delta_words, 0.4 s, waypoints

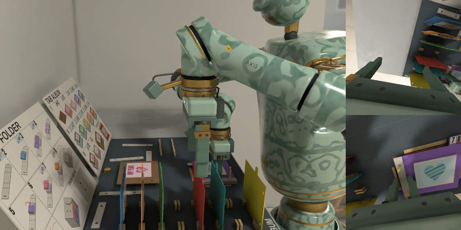R 133 449 948, 0 100 0, -7 0 100, 24. L 46 245 599, 0 100 1, -6 -1 100, 110. Base. Camera 1266, 0 26 96, 100 0 0

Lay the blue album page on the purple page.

R left 26 up 54 near 8 tipnear 5 ccw 8 tipleft 4 L right 0 B500500500
